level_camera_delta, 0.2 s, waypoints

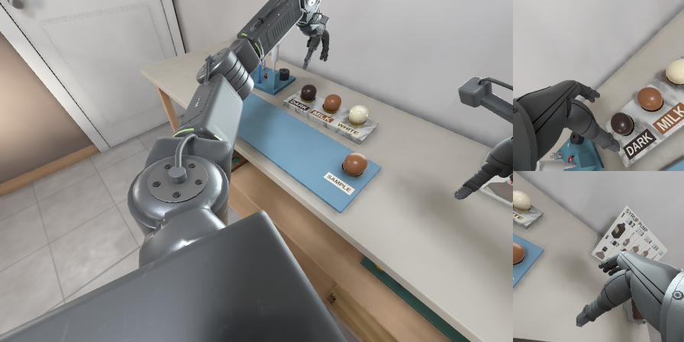R 332 239 181, 0 100 0, 88 0 47, 81, tips 13 -10 103, 18 89 104, 3 90 105, -11 90 102, -24 88 86. L 188 278 691, 0 100 0, -75 0 -66, 80, tips 13 7 104, 20 -86 105, 5 -85 105, -8 -33 55, -18 -33 50. Base. Camera 445, 0 77 64, 100 0 0

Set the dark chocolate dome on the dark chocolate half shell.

done
